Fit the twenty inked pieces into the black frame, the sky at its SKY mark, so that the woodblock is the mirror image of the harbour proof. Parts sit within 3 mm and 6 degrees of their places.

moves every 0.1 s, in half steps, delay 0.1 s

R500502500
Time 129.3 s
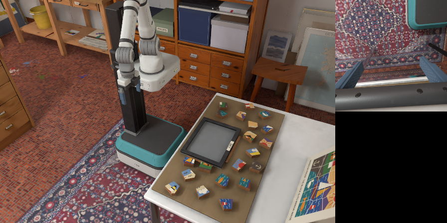C540 R447705526500600501550499587110e458595602

B500500497
B500500491
B500500480
B500500467
R498502499 B500500455
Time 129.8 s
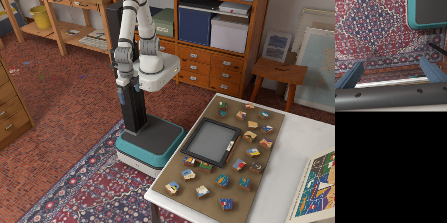C540 R444705526500600501552499585110e457595602

B500500442
R498502499 B501500431
B500500420
B500500412
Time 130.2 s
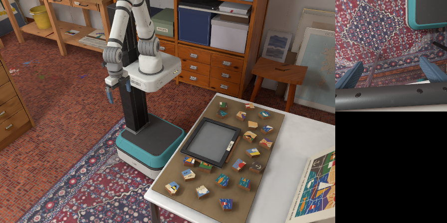C540 R429705528500600501563499578110e452595601

R499502502 B500500401
B501499393
R498504499500502500500 B501500387
B501500381
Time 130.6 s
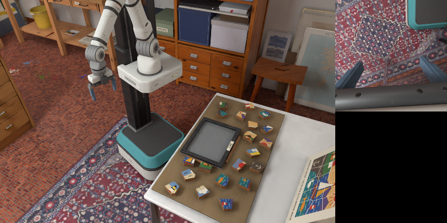C540 R403705536500600501580499561110e443595602

B502499377
B500501377
B499501379
B501498384
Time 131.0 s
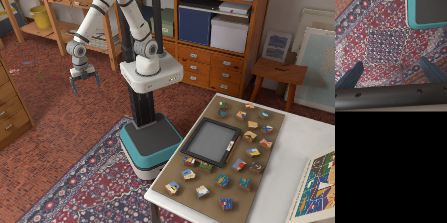C540 R378705551500600500592500539110e434595604

B500499387
B498501394
B501498402
R496506493 B502497410
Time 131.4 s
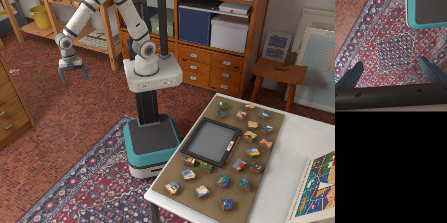C540 R361705568500600500598500519110e425595609

B498502424
B499500432
B500497443
R496508493 B500499454
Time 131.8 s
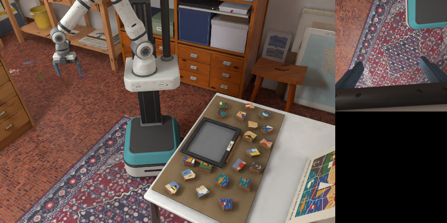C540 R350706581501600500600499504110e421595613

R506498502500498500500 B500500465
R502500501 B501499475
B503499483
R502502499 B511499487
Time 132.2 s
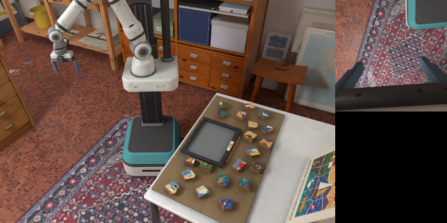C540 R348706586501600500600499500110e419595614

B522499487
B532500487
B540500486
B546500482
